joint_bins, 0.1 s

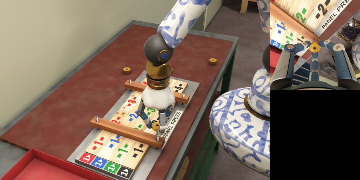R joints -27 18 13 124 -7 39 -144, 346 226 110, 0 0 -100, -99 -14 0, 26, tips 0 -22 146, 18 9 146, -18 10 146. Torso joints 562. Base. Camera 89 854 722, 38 -72 -58, -90 -44 -3

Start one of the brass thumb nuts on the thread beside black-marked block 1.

128 128 128 128 128 128 128 20 128 128 128 128 128 128 128 128 128 128 128 128 128
